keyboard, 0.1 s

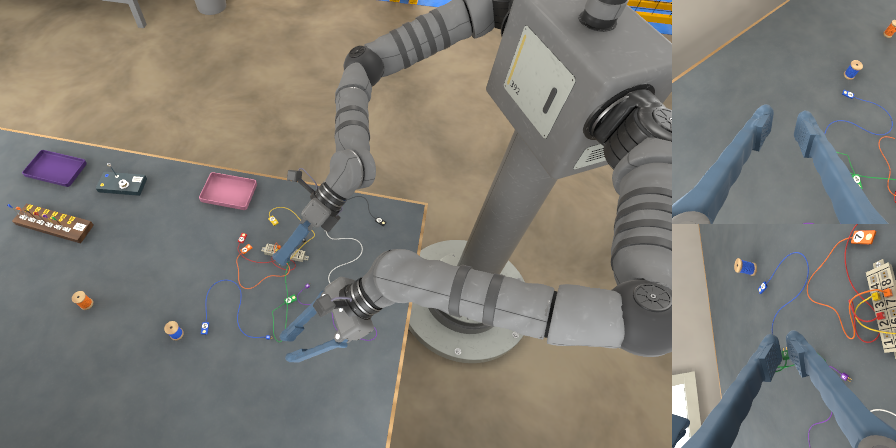R -134 897 501, -62 65 -44, 20 68 71, 7. L -93 829 277, -73 64 -24, -31 0 95, 24. Camera 1016, -1 84 55, 100 2 0

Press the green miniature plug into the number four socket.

R> a5 k2 e1 l3
